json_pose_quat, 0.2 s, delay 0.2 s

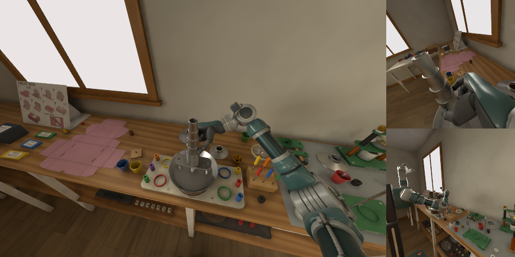R 448 89 232, -75 35 -57, 43 91 1, 25, tips 14 20 124, 15 74 125, 7 45 63, -10 42 56, -22 42 51. Base. Camera 137 17 606, 73 18 -66, 23 -97 0
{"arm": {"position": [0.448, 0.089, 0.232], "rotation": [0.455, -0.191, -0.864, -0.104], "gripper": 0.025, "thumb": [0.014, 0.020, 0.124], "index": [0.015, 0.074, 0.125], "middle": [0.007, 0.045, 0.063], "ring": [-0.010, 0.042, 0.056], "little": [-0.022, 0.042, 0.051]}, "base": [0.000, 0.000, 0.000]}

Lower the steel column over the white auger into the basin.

{"arm": {"position": [0.448, 0.090, 0.196], "rotation": [0.454, -0.192, -0.864, -0.104], "gripper": 0.010, "thumb": [0.019, 0.047, 0.116], "index": [0.018, 0.045, 0.116], "ring": [-0.010, 0.043, 0.056], "little": [-0.021, 0.042, 0.051]}}
